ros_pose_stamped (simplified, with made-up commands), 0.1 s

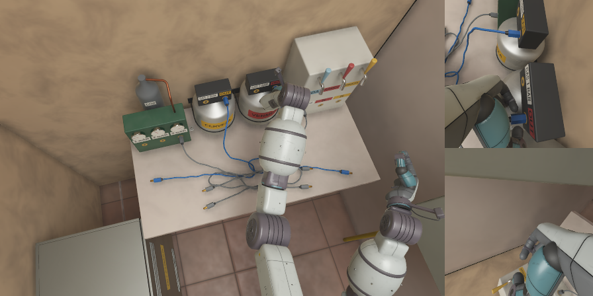R 697 -123 358, 95 19 25, 31 -61 -73, 17, tips 24 32 133, 25 85 136, 9 54 93. L 984 257 212, 77 -30 -57, 27 -65 71, 18, tips 20 -31 133, 26 -84 135, 9 -54 84. Base. Camera 311 420 1243, 36 3 -93, 9 -100 0
right_pose: {position: {x: 0.6973, y: -0.1230, z: 0.3577}, orientation: {x: -0.580, y: 0.199, z: -0.684, w: 0.395}}
right_gripper: {position: 0.0169}
right_thumb: {thumb_x: 0.0244, thumb_y: 0.0320, thumb_z: 0.1331}
right_index: {index_x: 0.0254, index_y: 0.0847, index_z: 0.1356}
right_middle: {middle_x: 0.0085, middle_y: 0.0540, middle_z: 0.0932}
left_pose: {position: {x: 0.9841, y: 0.2570, z: 0.2116}, orientation: {x: 0.837, y: 0.289, z: 0.353, w: 0.301}}
left_gripper: {position: 0.0179}
left_thumb: {thumb_x: 0.0205, thumb_y: -0.0306, thumb_z: 0.1327}
left_index: {index_x: 0.0256, index_y: -0.0837, index_z: 0.1350}
left_middle: {middle_x: 0.0085, middle_y: -0.0541, middle_z: 0.0837}
base: {forward: 0.0000, left: 0.0000, turn_left: 0.000}

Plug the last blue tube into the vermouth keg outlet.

right_pose: {position: {x: 0.6970, y: -0.1229, z: 0.3582}, orientation: {x: -0.580, y: 0.199, z: -0.684, w: 0.395}}
right_gripper: {position: 0.0170}
right_index: {index_x: 0.0252, index_y: 0.0850, index_z: 0.1357}
right_middle: {middle_x: 0.0086, middle_y: 0.0540, middle_z: 0.0924}
left_pose: {position: {x: 0.9842, y: 0.2571, z: 0.2121}, orientation: {x: 0.837, y: 0.289, z: 0.353, w: 0.301}}
left_gripper: {position: 0.0172}
left_thumb: {thumb_x: 0.0235, thumb_y: -0.0320, thumb_z: 0.1333}
left_index: {index_x: 0.0258, index_y: -0.0850, index_z: 0.1354}
left_middle: {middle_x: 0.0086, middle_y: -0.0537, middle_z: 0.0916}
